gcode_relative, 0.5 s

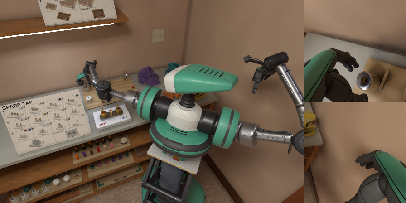R 301 -282 387, 0 0 -100, 100 0 0, 96, tips 15 -12 123, 21 106 124, 4 106 125, -13 107 122, -28 104 102. L 226 886 76, -1 -1 -100, 24 -97 1, 59, tips 15 -10 125, 24 -84 126, 6 -84 125, -10 -40 66, -21 -39 60. Base. Camera -602 -126 920, 68 33 -66, 44 -90 0

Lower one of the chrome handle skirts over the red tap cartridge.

T2 G91 G1 X5.9 Y2.8 Z-11.4 A0.5 B-0.1 C0.1 S59.0
